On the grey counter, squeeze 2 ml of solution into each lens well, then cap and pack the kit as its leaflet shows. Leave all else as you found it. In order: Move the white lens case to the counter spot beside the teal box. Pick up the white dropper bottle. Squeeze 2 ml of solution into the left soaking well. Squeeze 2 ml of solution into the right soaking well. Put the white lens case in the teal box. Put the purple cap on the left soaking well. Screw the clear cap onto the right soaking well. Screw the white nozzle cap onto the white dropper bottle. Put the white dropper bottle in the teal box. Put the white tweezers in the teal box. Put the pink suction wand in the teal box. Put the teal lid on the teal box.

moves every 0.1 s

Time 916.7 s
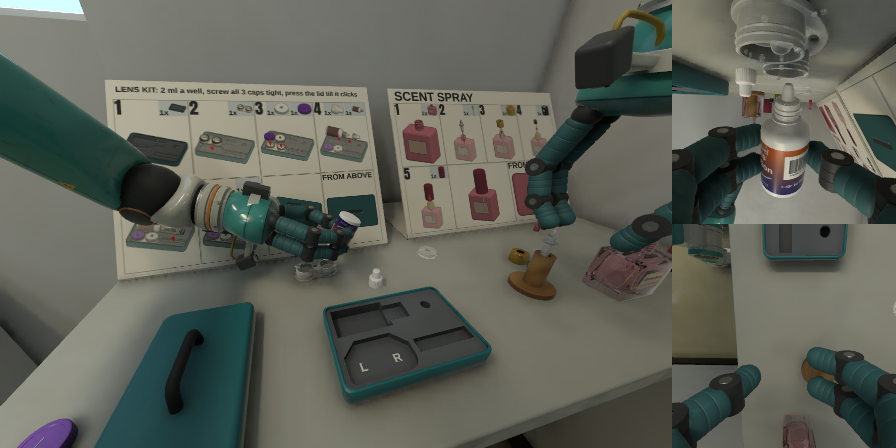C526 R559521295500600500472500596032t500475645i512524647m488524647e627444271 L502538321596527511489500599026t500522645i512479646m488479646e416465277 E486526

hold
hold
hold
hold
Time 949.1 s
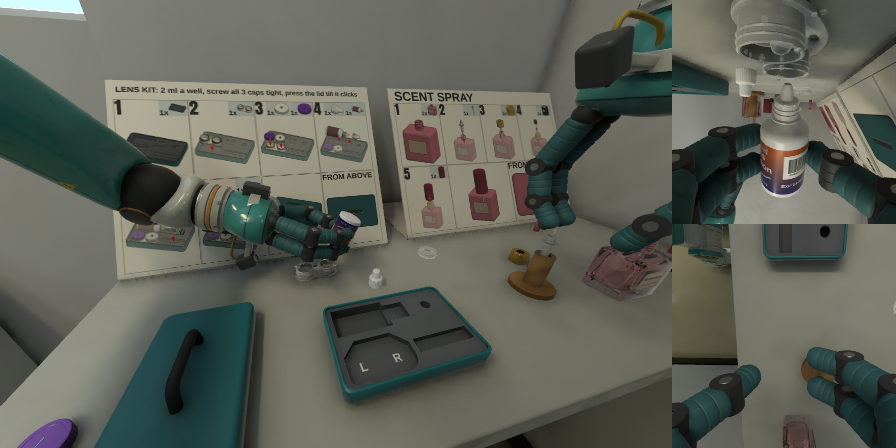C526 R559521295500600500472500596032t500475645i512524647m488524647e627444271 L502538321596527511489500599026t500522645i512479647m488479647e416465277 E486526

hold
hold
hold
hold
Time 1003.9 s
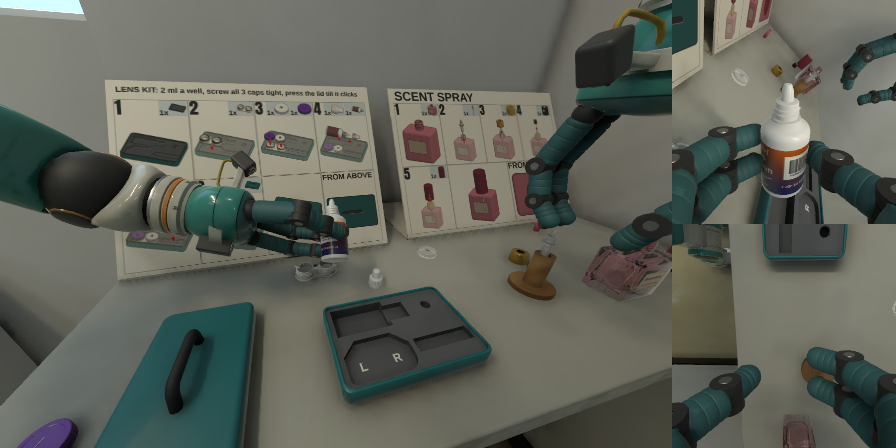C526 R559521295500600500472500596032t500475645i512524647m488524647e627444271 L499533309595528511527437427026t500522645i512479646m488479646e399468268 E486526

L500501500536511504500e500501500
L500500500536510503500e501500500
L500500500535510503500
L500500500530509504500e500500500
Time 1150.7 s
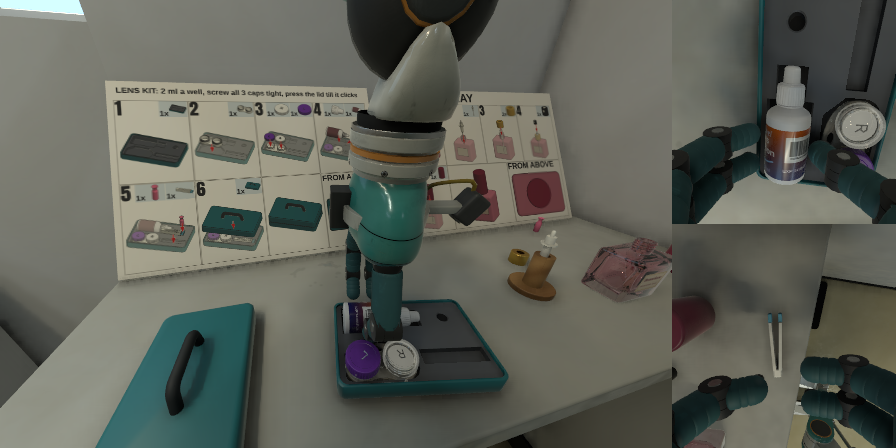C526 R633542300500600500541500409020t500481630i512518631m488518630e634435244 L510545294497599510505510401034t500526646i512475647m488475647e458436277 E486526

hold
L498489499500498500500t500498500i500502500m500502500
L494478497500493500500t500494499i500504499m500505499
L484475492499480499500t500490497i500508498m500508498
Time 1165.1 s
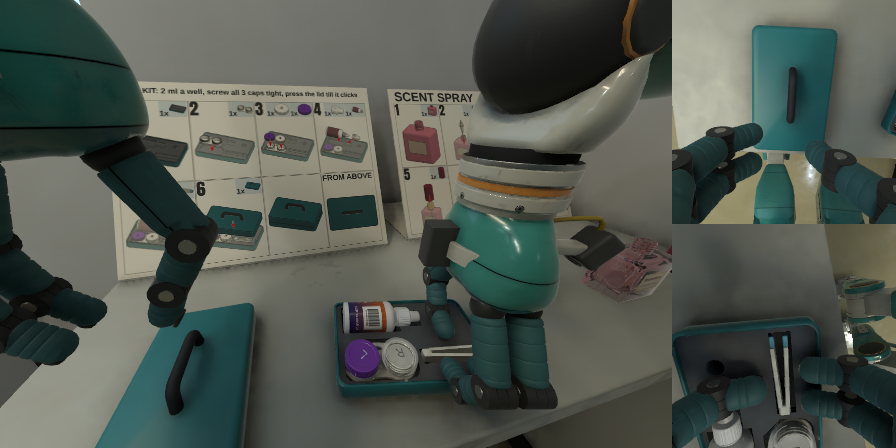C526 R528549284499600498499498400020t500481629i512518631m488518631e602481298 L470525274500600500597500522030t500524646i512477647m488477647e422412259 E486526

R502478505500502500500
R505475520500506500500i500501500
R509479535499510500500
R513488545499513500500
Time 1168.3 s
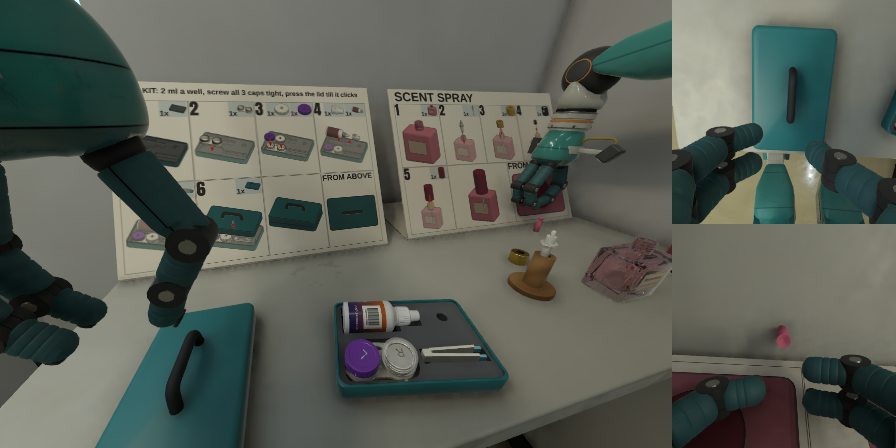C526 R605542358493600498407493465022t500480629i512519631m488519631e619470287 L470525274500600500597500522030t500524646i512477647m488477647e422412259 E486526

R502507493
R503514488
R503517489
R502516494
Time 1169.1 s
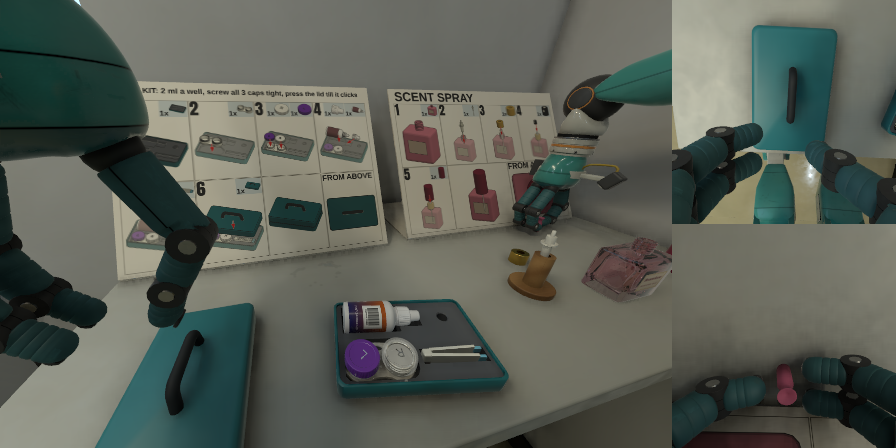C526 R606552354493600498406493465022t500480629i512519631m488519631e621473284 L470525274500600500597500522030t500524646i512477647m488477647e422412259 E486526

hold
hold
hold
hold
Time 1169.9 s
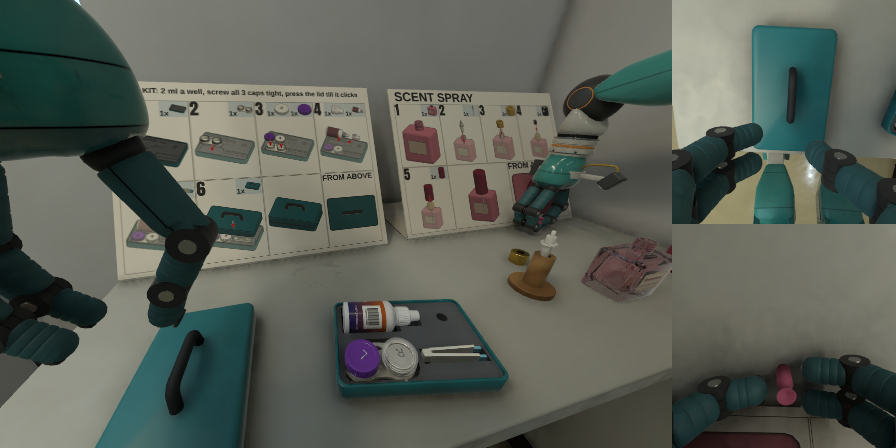C526 R606552354493600498406493465018t500482629i512518630m488517630e621473284 L470525274500600500597500522030t500524646i512477647m488477647e422412259 E486526

Rt500503499i500497499m500497499
Rt500507497i500494498m500494498
Rt500499500i500499500m500499500
Rt500504499i500496499m500496499
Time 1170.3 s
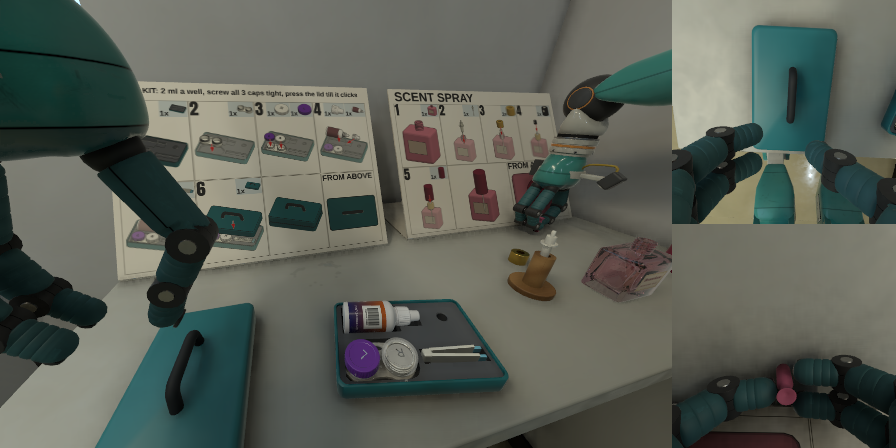C526 R606552354493600498406493465011t500486627i512514629m488513629e621473284 L470525274500600500597500522030t500524646i512477647m488477647e422412259 E486526

Rt500498503i500500502m500501502
Rt500502500i500498500m500498500
Rt500498501i500501501m500502501
Rt500499501
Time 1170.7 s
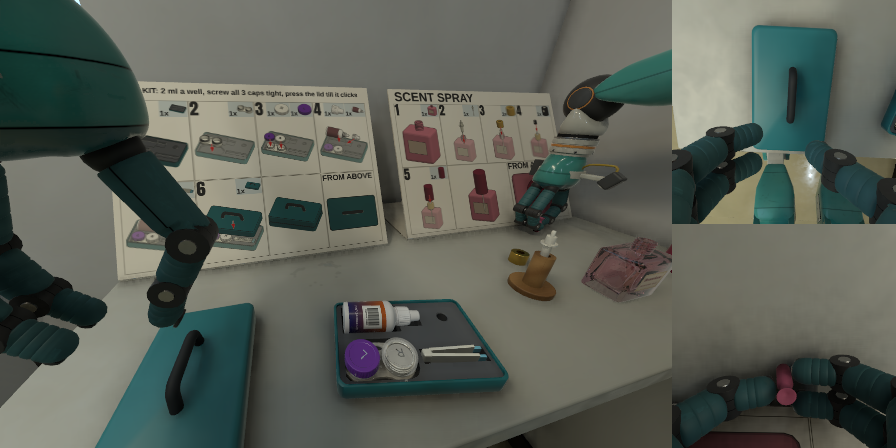C526 R606552354493600498406493465010t500486629i512513630m488513630e621473284 L470525274500600500597500522030t500524646i512477647m488477647e422412259 E486526

Ri500501501
hold
Rt500505500i500496500m500495500
Ri500495500m500495500
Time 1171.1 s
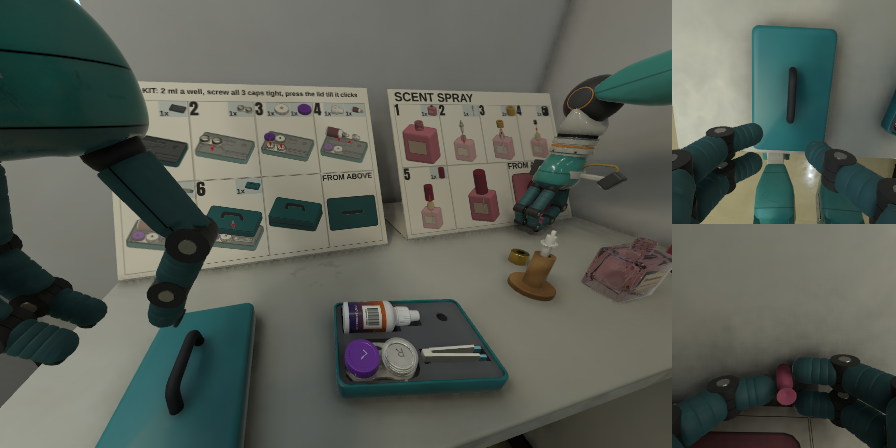C526 R606552354493600498406493465008t500487630i512512631m488512630e621473284 L470525274500600500597500522030t500524646i512477647m488477647e422412259 E486526

Rt500505500i500495500
Rt500504500i500495500m500495500
Rt500499500i500501500m500495500
Rm500495500
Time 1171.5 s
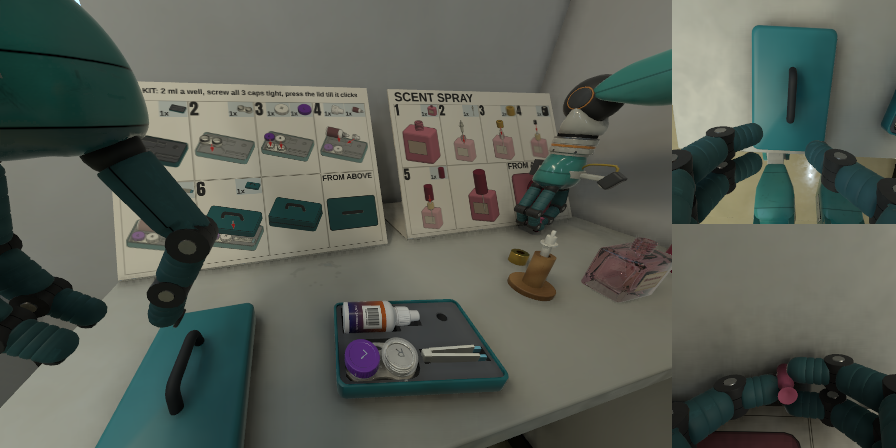C526 R606552354493600498406493465002t500489630i512511631m488506631e621473284 L470525274500600500597500522030t500524646i512477647m488477647e422412259 E486526

Rt500501498i500498498m500500499
Rt500503498i500496498m500501499
hold
Ri500497499
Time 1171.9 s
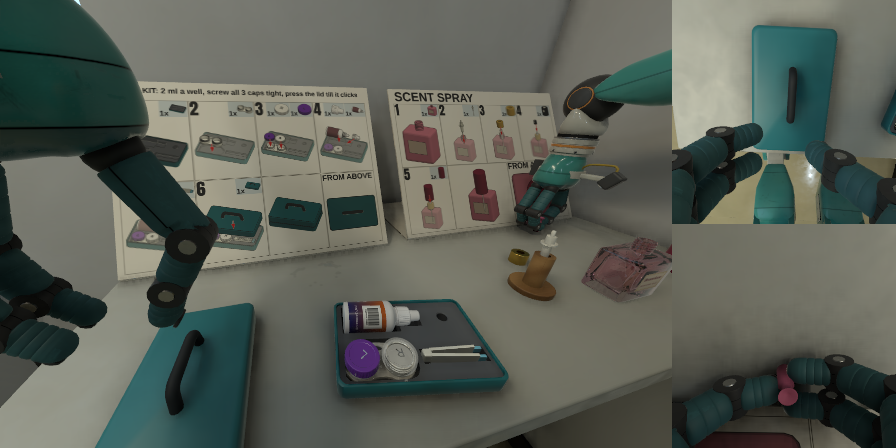C526 R606552354493600498406493465002t500490629i512510630m488507630e621473284 L470525274500600500597500522030t500524646i512477647m488477647e422412259 E486526

hold
R500493500
R500482501
R498470500500499500500
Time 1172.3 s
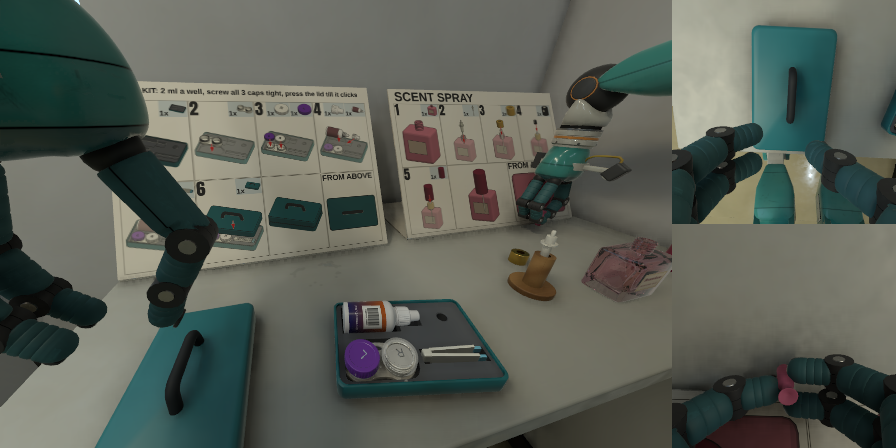C526 R606548354493600498407493465002t500490629i512510631m488507630e621471284 L470525274500600500597500522030t500524646i512477647m488477647e422412259 E486526

R496461497499498500500
R488462491500494500500e506477493
R478471483500489500500
R470482476499485500500
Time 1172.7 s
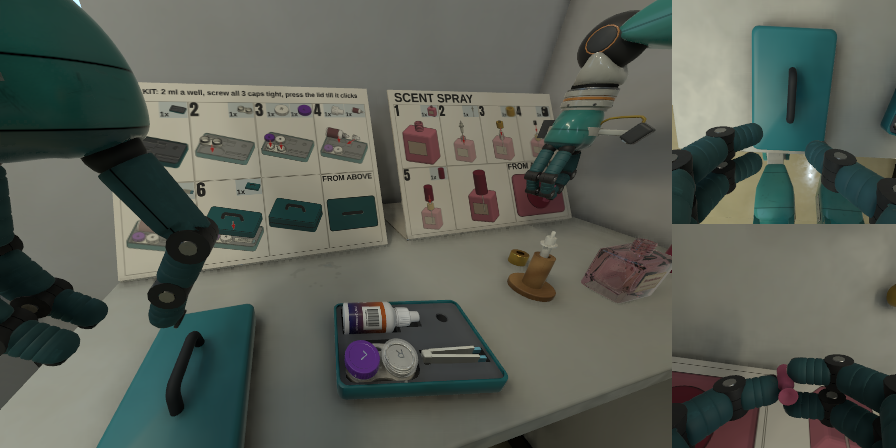C526 R601534350494600497410493457002t500490629i512510631m488507630e624463281 L470525274500600500597500522030t500524646i512477647m488477647e422412259 E486526

R465492473499483501500
R464498472499483501500
R464500472500482501500
R463500472500482501500
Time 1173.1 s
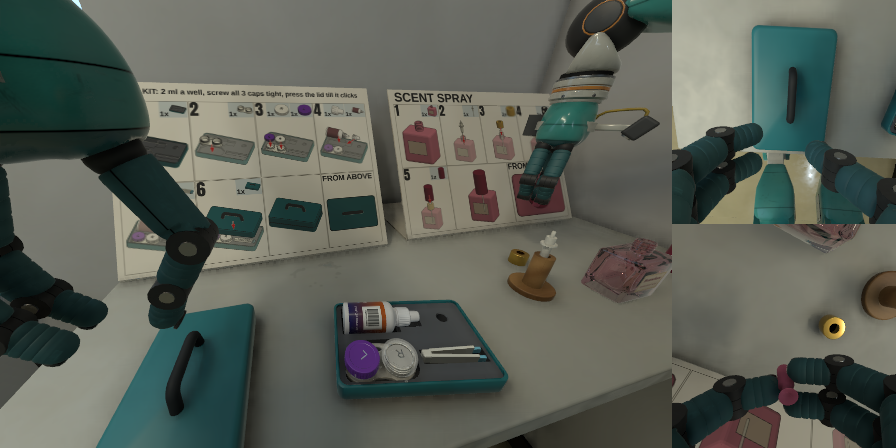C526 R583532337495600496426493433002t500490629i512510631m488507630e626460278 L470525274500600500597500522030t500524646i512477647m488477647e422412259 E486526

R463500472499482501500
R463500472499482500500
R463499473500482500500
R463499472500482501500e495501507
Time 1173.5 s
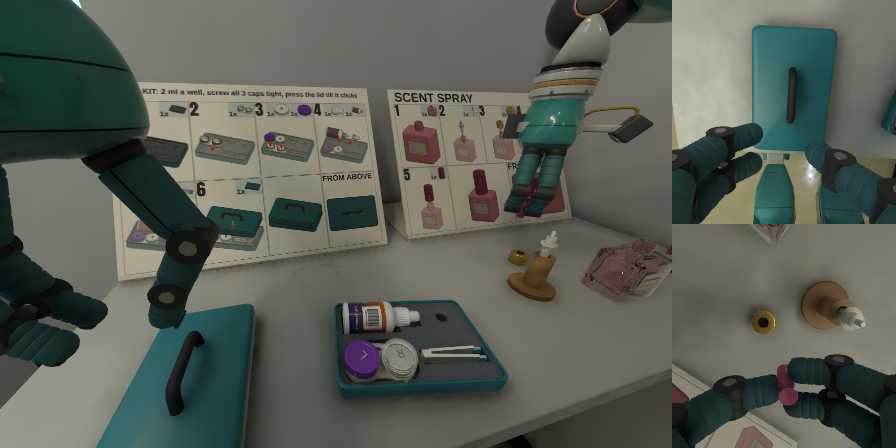C526 R567531325497600495447494416002t500490629i512510631m488507630e625461279 L470525274500600500597500522030t500524646i512477647m488477647e422412259 E486526

R464500472499482501500e492502510
R464500472499483500500
R464499472499483500500
R464500472499482501500
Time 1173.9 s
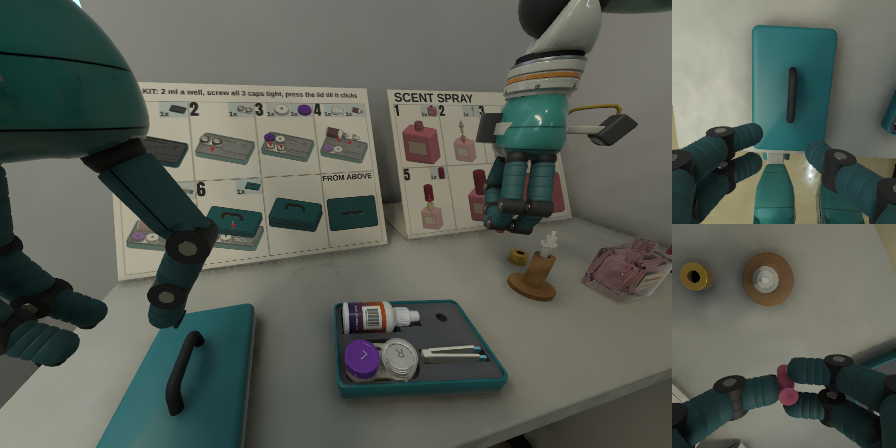C526 R554531314498600493467493406001t500490629i512510631m488507630e621463285 L470525274500600500597500522030t500524646i512477647m488477647e422412259 E486526

R464499472500482501500
R464500472500482500500
R464500472499482500500
R465505473499483501500
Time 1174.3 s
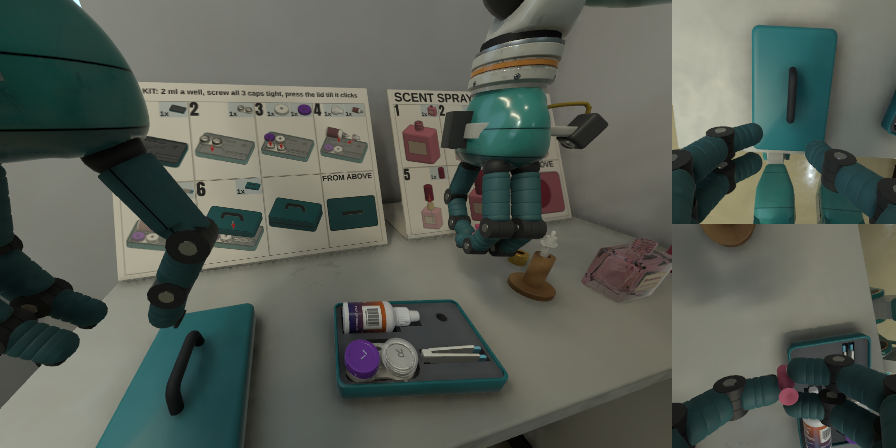C526 R536531301500600493497493400001t500490629i512510631m488507630e612469293 L470525274500600500597500522030t500524646i512477647m488477647e422412259 E486526

R468513475500484501500e471515519
R477520481500489500500
R487523489500494500500
R496519496
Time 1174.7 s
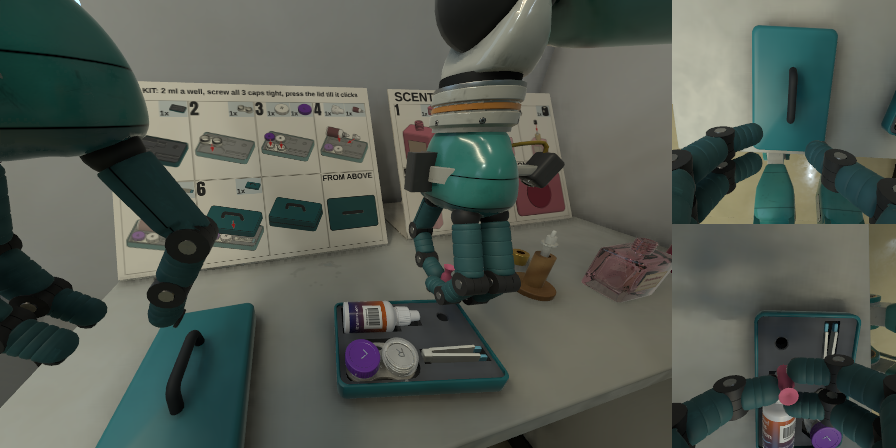C526 R528540295501600493511493401001t500490629i512510631m488507630e602475299 L470525274500600500597500522030t500524646i512477647m488477647e422412259 E486526

hold
R500502500
hold
hold
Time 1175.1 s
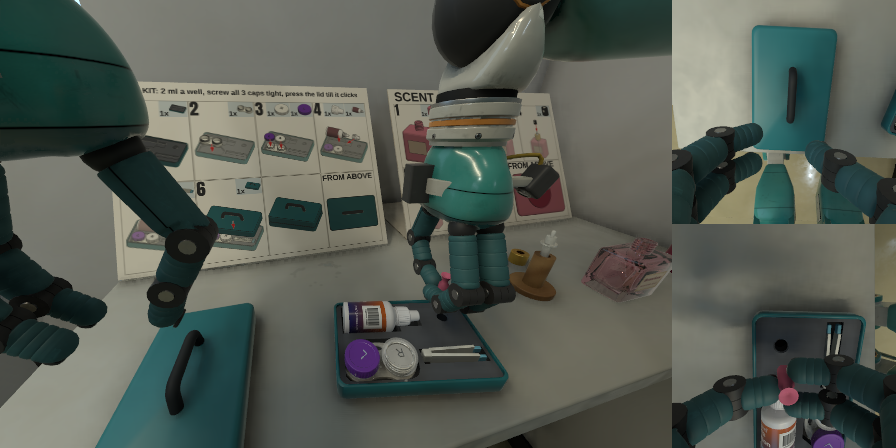C526 R528541295501600493511493401001t500490629i512510631m488507630e602477299 L470525274500600500597500522030t500524646i512477647m488477647e422412259 E486526

Rt500501500
hold
hold
R504506500
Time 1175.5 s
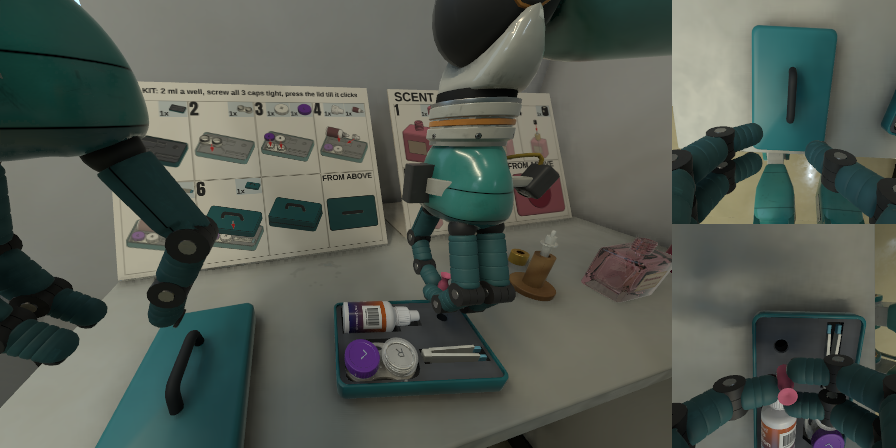C526 R528541295501600493511493401002t500490629i512510631m488507630e602477299 L470525274500600500597500522030t500524646i512477647m488477647e422412259 E486526

R507513500499500499500
R506514500
R503511500
R501507500
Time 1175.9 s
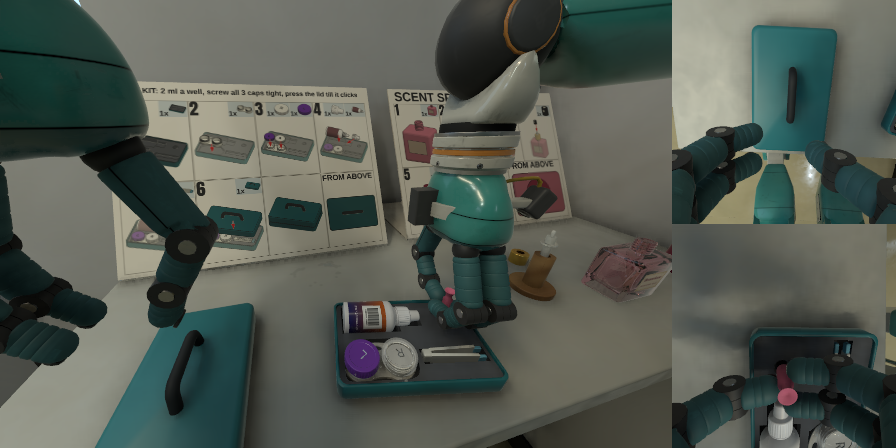C526 R530547295502600492511492401002t500490630i512510631m488507630e603479298 L470525274500600500597500522030t500524646i512477647m488477647e422412259 E486526

hold
R500500500
hold
hold
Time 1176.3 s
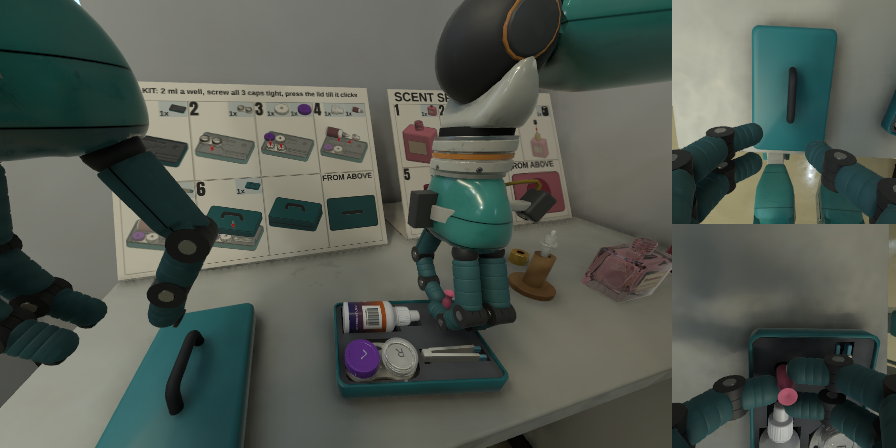C526 R530547295502600492511492401002t500490630i512510631m488507630e603479298 L470525274500600500597500522030t500524646i512477647m488477647e422412259 E486526

hold
hold
hold
hold
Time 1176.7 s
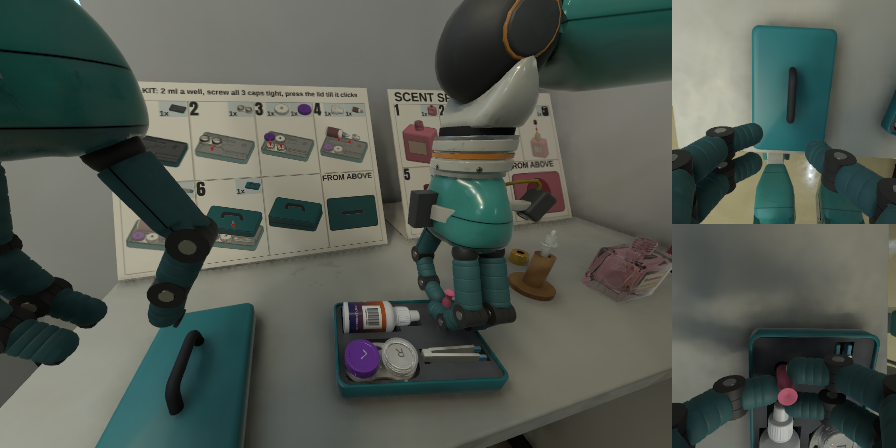C526 R530547295502600492511492401002t500490630i512510631m488507630e603479298 L470525274500600500597500522030t500524646i512477647m488477647e422412259 E486526

R499501500
R499502500
R500503500
R500503500
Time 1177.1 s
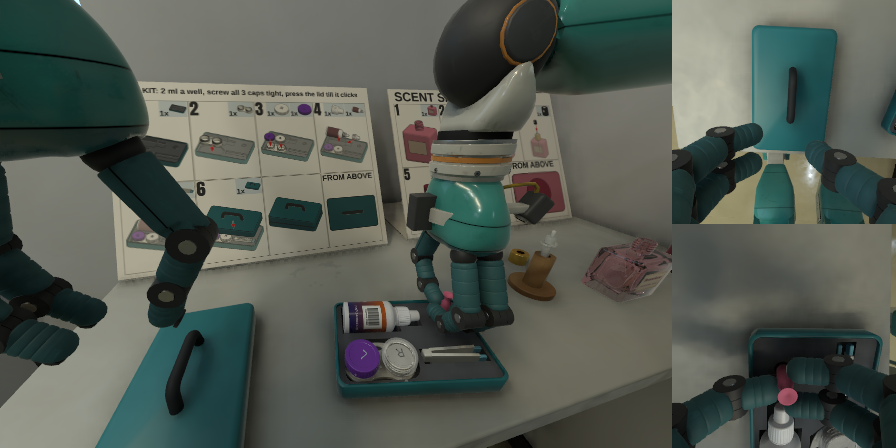C526 R530548295502600492511492401002t500490630i512510631m488507630e603480298 L470525274500600500597500522030t500524646i512477647m488477647e422412259 E486526

R500503500
R500503500
R500503500
R500502500
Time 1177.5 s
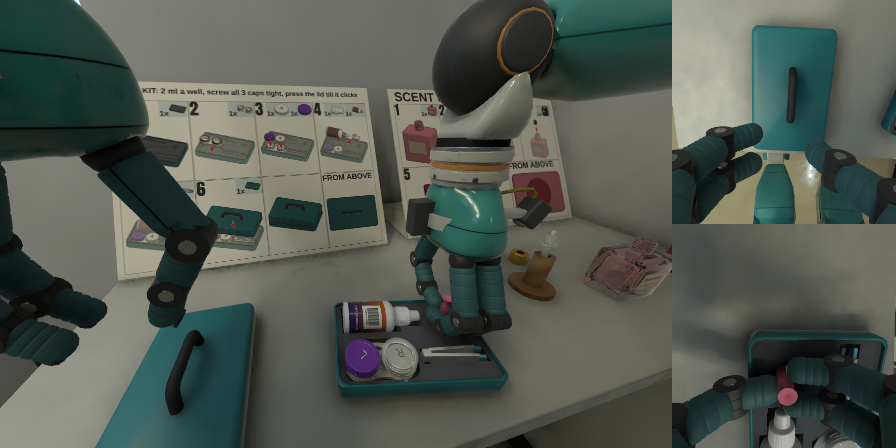C526 R530549295502600492511492401002t500490629i512510631m488507630e603481298 L470525274500600500597500522030t500524646i512477647m488477647e422412259 E486526

R500502500
R500500500
hold
hold
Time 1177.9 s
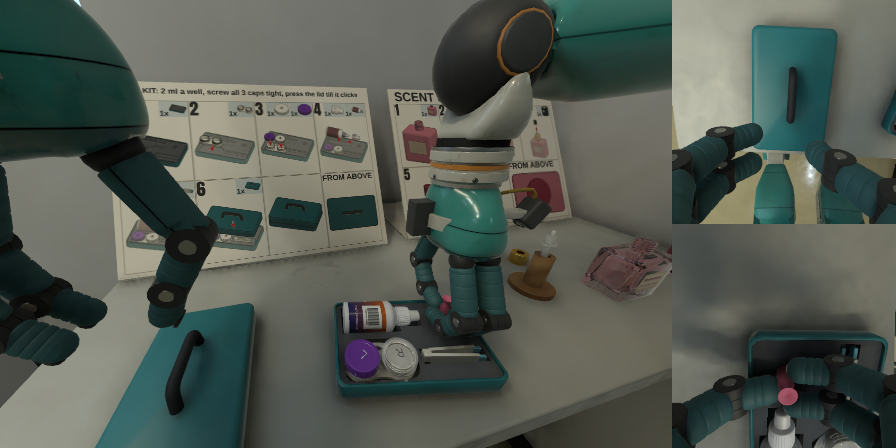C526 R530549295502600492511492401002t500490629i512510631m488507630e603481298 L470525274500600500597500522030t500524646i512477647m488477647e422412259 E486526

hold
hold
hold
hold
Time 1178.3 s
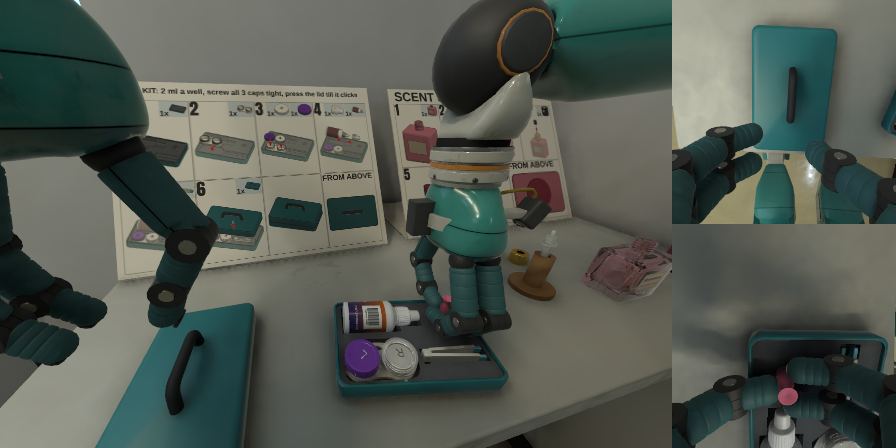C526 R530549295502600492511492401002t500490629i512510631m488507630e603481298 L470525274500600500597500522030t500524646i512477647m488477647e422412259 E486526

hold
hold
Ri500499499
Rt500501500i500499500
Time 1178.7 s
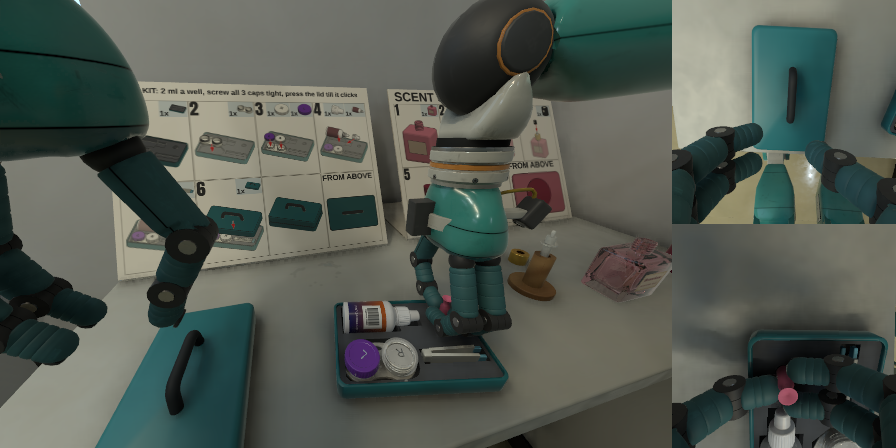C526 R530549295502600492511492401002t500490629i512510631m488507630e603481298 L470525274500600500597500522030t500524646i512477647m488477647e422412259 E486526

Rt500498500i500502500m500502500
Rt500497500i500503500m500503500
Rt500495500i500504500m500505500
hold
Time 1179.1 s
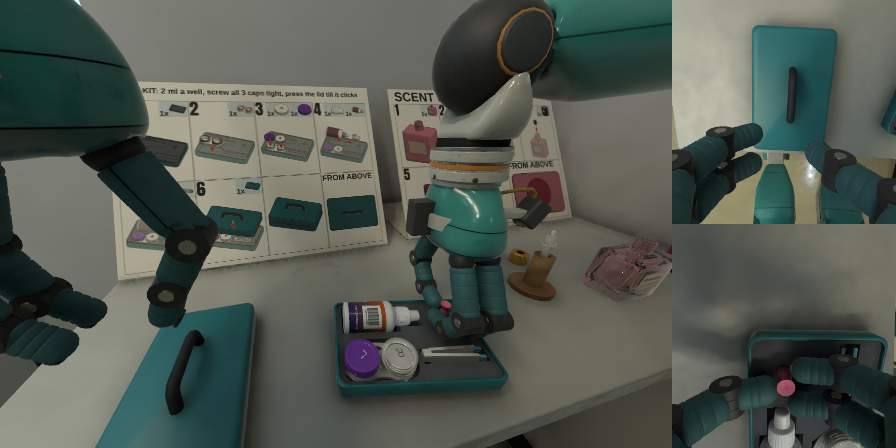C526 R530549295502600492511492401008t500487629i512513631m488510630e603481298 L470525274500600500597500522030t500524646i512477647m488477647e422412259 E486526

Rt500496500
Rm500501500
hold
Rt500498501
